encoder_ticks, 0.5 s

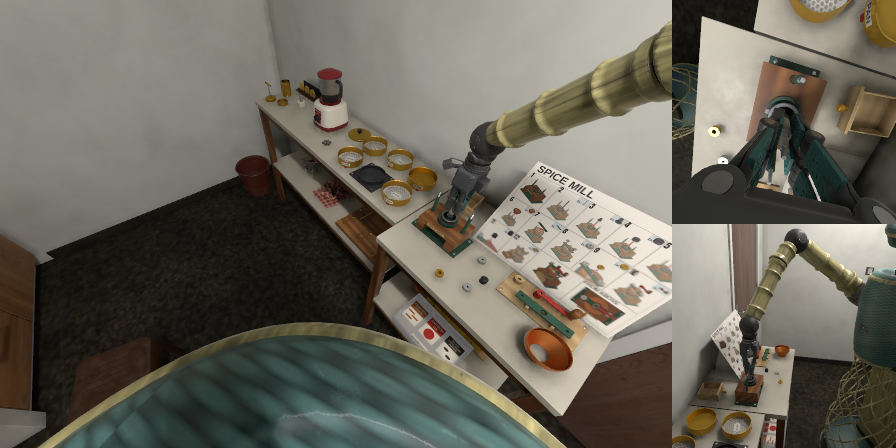R joints 126 5 24 92 -33 -42 -24, 798 -61 146, 0 0 -100, 88 -48 0, 12. Torso joints 735. Camera 120 34 729, 58 28 -77, 44 -90 0
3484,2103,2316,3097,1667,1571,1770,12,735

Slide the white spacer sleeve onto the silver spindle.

3475,2099,2311,3097,1665,1583,1773,1,735
